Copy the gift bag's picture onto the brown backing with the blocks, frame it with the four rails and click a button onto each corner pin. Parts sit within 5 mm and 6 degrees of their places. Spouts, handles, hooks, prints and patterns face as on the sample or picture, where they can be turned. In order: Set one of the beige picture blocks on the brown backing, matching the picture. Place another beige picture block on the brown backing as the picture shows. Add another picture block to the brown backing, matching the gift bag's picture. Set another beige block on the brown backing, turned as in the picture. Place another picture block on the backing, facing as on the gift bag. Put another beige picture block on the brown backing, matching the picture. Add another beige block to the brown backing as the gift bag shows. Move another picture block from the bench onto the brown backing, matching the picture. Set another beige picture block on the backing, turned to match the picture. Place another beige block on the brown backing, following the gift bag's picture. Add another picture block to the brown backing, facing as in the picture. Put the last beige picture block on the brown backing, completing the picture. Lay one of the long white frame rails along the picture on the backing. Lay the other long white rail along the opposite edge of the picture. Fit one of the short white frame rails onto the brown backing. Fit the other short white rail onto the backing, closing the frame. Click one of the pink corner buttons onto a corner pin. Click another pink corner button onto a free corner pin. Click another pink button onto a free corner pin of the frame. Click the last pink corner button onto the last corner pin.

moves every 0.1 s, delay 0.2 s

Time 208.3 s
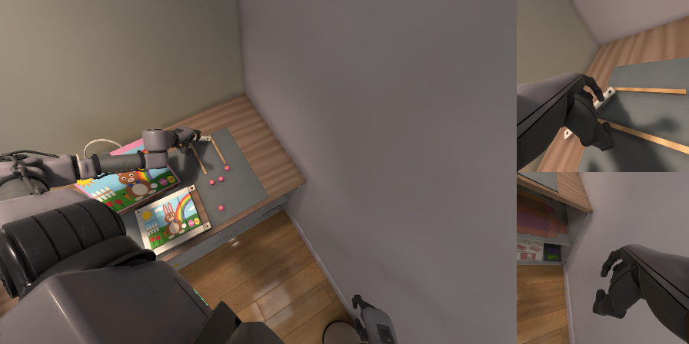C569 R581683201500600501515499599013t516527609i523566609m505544574r489540566l473538559e554605105 L426689357504600496476497403024t515481609i523426610m505456574r489460566l473462559e368601282 E541569

L481506530500485501500t500499500i500502499m500501500
L490504517m500501500
L497502505500497500500t501496499i500505499m500500499r500500499l500500499
Lt500499500i500500501m500499500r500500501l500500501
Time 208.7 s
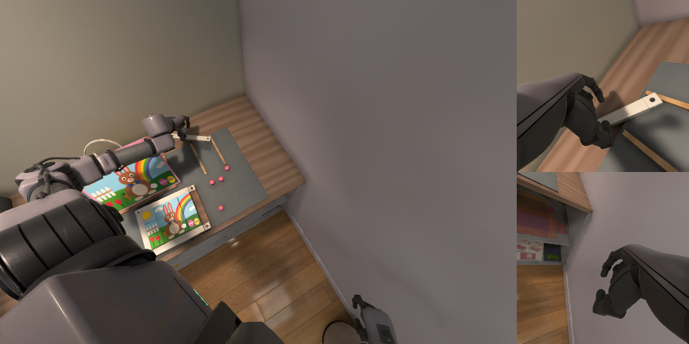C569 R581683201500600501515499599013t516527609i523566609m505544574r489540566l473538559e554605105 L414691374505600497505497400021t515478608i523429609m505457574r489460566l473462559e376612283 E541569

Lt500497500i500503500m500500499r500500499l500500499
Lt500501501i500498501m500500501r500500501l500500501
hold
hold
hold
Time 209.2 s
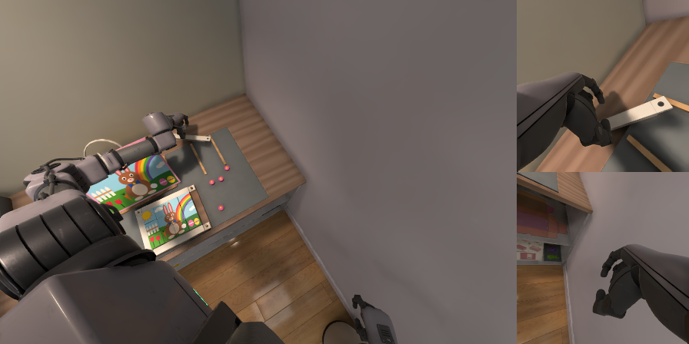C569 R581683201500600501515499599013t516527609i523566609m505544574r489540566l473538559e554605105 L414692375505600497508497400017t516476608i523431609m505457573r489460565l473462559e377614283 E541569

hold
L501512497502500502500
L502524496503499504500
L504530494
L504526497501499502500
